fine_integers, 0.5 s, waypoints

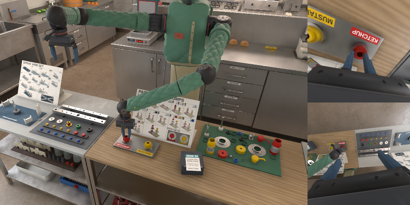R 863 -518 584, 0 0 -100, 0 -100 0, 110. L 776 -262 63, 0 0 -100, 0 -100 0, 28. Base. Camera 1820 171 1044, -81 -20 -55, -24 97 0
86321,-51779,58374,31414,4,-27,11000,77631,-26206,6349,-31414,-47,-36,2819,0,0,0

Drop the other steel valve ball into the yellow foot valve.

86319,-51686,58415,31396,5,-27,11000,77173,-7148,10056,-30968,-5225,28,3219,0,-7,-3
